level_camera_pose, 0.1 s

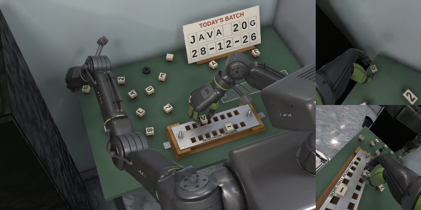R 97 1067 709, 1 100 0, -95 1 -32, 17, tips 16 31 124, 24 64 125, 7 63 125, -10 42 56, -22 41 51. L -308 1062 864, 7 97 25, 97 -1 -23, 35, tips 15 -22 124, 24 -72 126, 6 -72 126, -10 -40 66, -22 -39 59. Base. Camera 1130, -4 81 58, 100 5 0
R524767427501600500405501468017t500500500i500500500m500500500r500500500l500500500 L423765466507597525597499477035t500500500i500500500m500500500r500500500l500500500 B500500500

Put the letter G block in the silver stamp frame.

R524767427501600500405501468003t501511497i499495498m500493497l501499501 L423767466506597525597500477035
